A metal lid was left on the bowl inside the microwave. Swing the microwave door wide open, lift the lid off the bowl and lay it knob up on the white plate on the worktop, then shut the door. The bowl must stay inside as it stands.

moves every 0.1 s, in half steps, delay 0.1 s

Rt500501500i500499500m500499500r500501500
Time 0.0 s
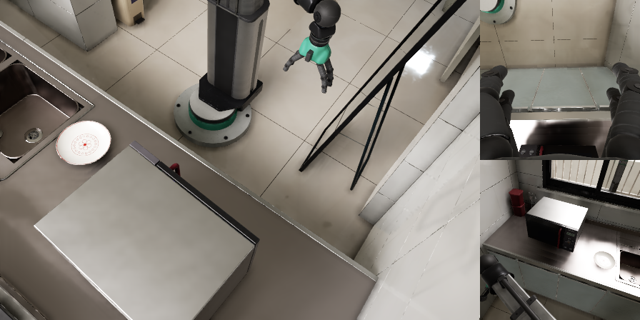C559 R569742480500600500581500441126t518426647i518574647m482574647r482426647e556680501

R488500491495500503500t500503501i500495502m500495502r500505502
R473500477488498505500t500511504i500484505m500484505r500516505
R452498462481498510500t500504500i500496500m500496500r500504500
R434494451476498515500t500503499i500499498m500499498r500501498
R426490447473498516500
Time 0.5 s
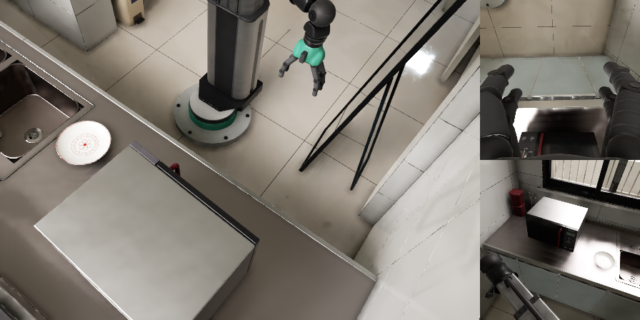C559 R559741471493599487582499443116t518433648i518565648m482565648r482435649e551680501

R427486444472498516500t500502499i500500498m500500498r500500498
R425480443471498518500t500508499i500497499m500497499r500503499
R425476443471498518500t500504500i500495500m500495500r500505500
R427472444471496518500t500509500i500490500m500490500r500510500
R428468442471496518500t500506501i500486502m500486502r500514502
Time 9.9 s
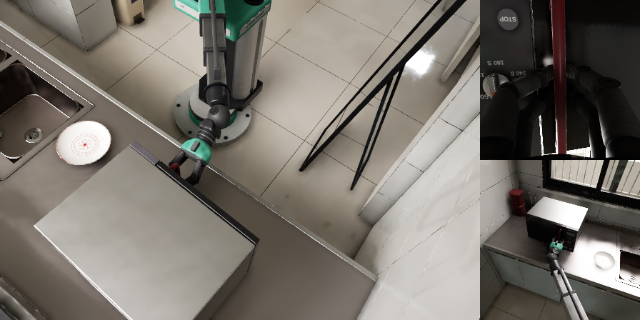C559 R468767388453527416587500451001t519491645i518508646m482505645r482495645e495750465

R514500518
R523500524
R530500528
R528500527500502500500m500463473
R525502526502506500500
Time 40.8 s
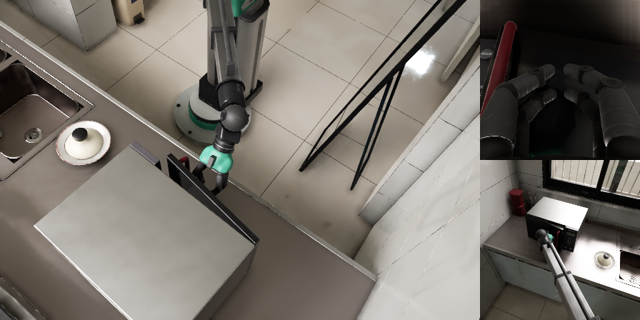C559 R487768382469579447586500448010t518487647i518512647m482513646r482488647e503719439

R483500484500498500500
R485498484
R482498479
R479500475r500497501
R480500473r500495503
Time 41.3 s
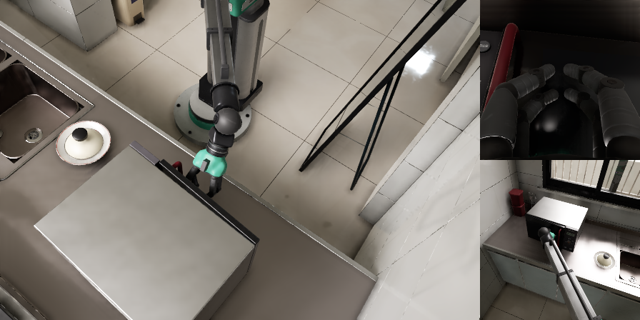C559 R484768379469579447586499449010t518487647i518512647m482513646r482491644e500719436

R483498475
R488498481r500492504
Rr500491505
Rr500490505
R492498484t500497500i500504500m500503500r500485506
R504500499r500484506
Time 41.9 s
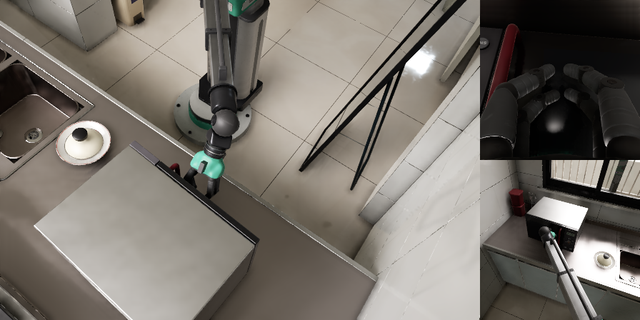C559 R483768378469579447586499449010t518487647i518512647m482513646r482492644e499719435

R518500521t500497500i500504500m500504500r500481506
R536500546t500495500i500506500m500506500r500479504
R551498562t500497500i500503500m500504500r500496499
R552500566t500492500i500508500m500508500r500499497
R551500564t500497500i500504500m500503500r500506497
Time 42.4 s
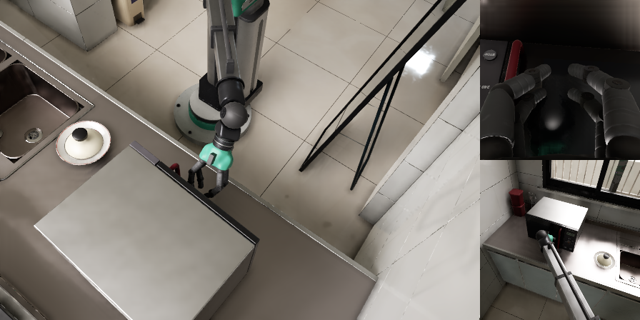C559 R490767387469579447586500449022t518481647i518519647m482519646r482472650e506719444

R542500555t500492499i500508500m500508500r500498498
R533500541
R516500520t500496500
R505500505
hold
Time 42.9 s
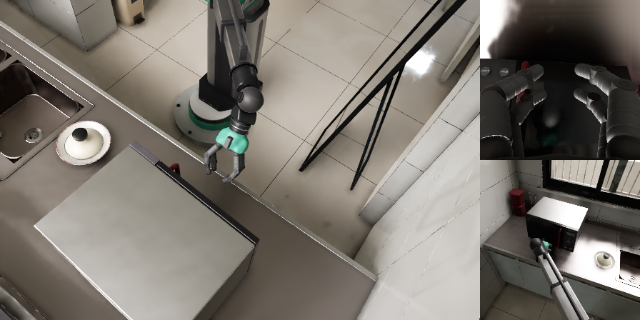C559 R500767399469579447586500449039t518472646i518527647m482528647r482472646e514719457

R500500500
R500500502
hold
hold
hold
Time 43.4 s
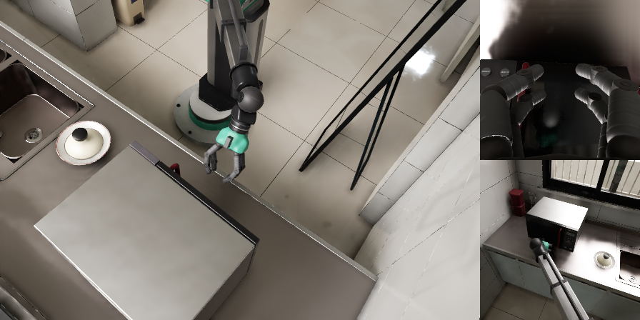C559 R500768399469579447586500449039t518472647i518528647m482528647r482472646e514719457

hold
hold
hold
hold
hold
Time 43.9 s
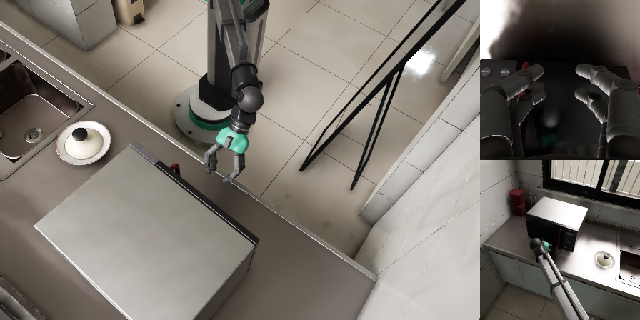C559 R500768399469579447586500449039t518472647i518528647m482528647r482472646e514719457

done
